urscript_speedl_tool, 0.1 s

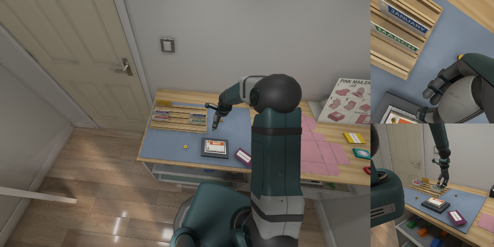R 172 749 452, -21 82 -53, 28 57 77, 15, tips 15 32 124, 21 62 125, 4 62 126. Base. Head 26 57. Camera 875, 0 84 54, 100 0 0

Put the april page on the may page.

speedl(in_tool([0.234, 0.030, -0.033, -0.40, -0.02, -0.47]), a=5)
rq_move(214)
set_thumb([0.000, 0.000, 0.000])
set_index([0.000, 0.000, 0.000])
set_middle([0.000, 0.000, 0.000])
set_base([0.000, 0.000, 0.00])
set_head([0.00, 0.00])
